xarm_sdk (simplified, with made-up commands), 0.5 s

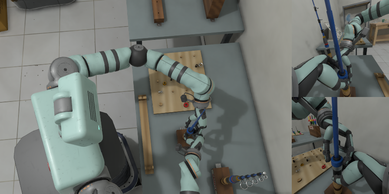R 488 -103 151, -8 70 -71, 99 11 0, 19, tips 12 23 104, 18 55 106, 3 55 106. L 488 -98 193, -56 -13 -82, -23 97 0, 17, tips 13 -20 104, 14 -62 105, 5 -37 55. Base. Camera 225 -274 1305, 12 32 -94, 93 -37 0
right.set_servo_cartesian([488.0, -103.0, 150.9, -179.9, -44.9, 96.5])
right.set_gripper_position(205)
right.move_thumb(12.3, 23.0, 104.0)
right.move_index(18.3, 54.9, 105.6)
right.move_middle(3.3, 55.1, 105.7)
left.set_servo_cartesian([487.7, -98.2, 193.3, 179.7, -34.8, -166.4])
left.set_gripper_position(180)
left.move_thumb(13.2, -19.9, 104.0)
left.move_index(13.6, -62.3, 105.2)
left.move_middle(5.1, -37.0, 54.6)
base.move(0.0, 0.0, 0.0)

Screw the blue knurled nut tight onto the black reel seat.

right.set_servo_cartesian([487.8, -102.7, 150.8, -179.8, -44.9, 96.5])
right.set_gripper_position(47)
right.move_thumb(12.2, 33.7, 101.2)
right.move_index(18.0, 48.9, 104.2)
right.move_middle(3.8, 51.8, 104.8)
left.set_servo_cartesian([487.8, -96.8, 191.7, 179.4, -34.7, -121.6])
left.set_gripper_position(217)
left.move_thumb(12.9, -16.8, 104.1)
left.move_index(12.7, -62.7, 105.2)
left.move_middle(5.1, -36.8, 60.7)
base.move(0.0, -0.1, 0.0)
